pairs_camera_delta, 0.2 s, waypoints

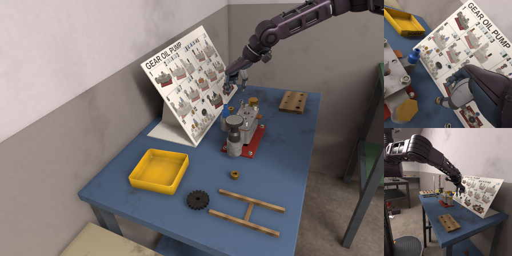R 148 -130 872, 11 82 57, -99 1 17, 16, tips 13 19 105, 13 59 105, 5 36 62, -8 34 55, -18 33 49. Base. Camera 518, -10 -82 -57

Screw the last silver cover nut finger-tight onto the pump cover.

position x=+26 y=-4 z=+72 rotation rx=+0.5 ry=+1.1 rz=+1.4 grip=-1 thumb thumb_x=+0 thumb_y=+0 thumb_z=+0 index index_x=+0 index_y=+0 index_z=+0 middle middle_x=+0 middle_y=+0 middle_z=+0 ring ring_x=+0 ring_y=+0 ring_z=+0 little little_x=+0 little_y=+0 little_z=-1 | base forward=+0 left=+0 turn_left=+0.0
